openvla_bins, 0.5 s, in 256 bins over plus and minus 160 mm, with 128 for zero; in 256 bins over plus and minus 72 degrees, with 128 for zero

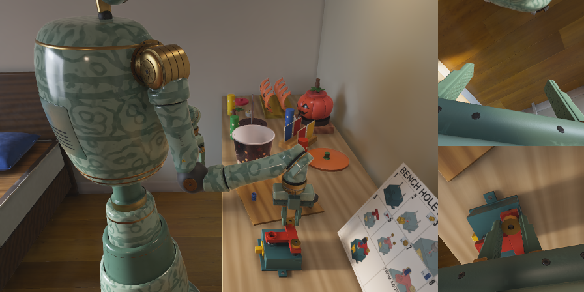R 213 223 1000, 3 88 47, 100 1 -9, 27. L -114 58 1457, 3 88 48, -72 -31 62, 110. Base. Camera 773, -3 -88 -48

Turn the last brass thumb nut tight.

128 128 128 128 131 130 85 128 128 128 128 128 128 255 128 128 128
